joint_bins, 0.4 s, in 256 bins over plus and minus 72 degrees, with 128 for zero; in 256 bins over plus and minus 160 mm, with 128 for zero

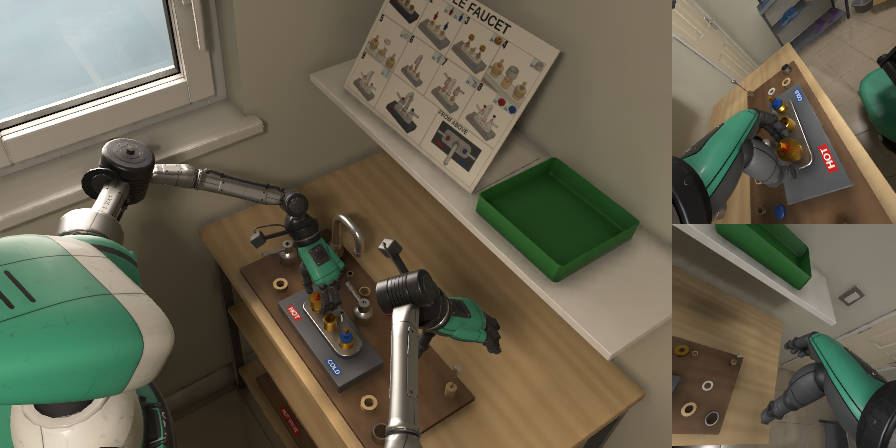R joints 101 17 -87 84 -117 82 -112, 569 27 327, 0 0 -100, 100 0 0, 96, tips 15 -12 123, 21 106 124, 4 106 125, -13 107 122, -28 104 102. L joints 74 76 -92 90 123 -52 -74, 444 350 91, -1 1 -100, -36 93 1, 43, tips 15 -18 124, 23 -76 125, 6 -75 125, -10 -41 62, -22 -39 55. Torso joints 303. Base. Camera 195 -479 1237, 22 65 -73, 95 -31 2

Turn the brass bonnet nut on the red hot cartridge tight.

128 128 128 128 128 128 128 255 128 128 128 128 128 128 128 128 128 128 128 128 128 128 128 127 141 124 153 75 160 219 111 128 128 128 128 129 128 128 128 128 128 129 130 128 128 129 128 128 128 128
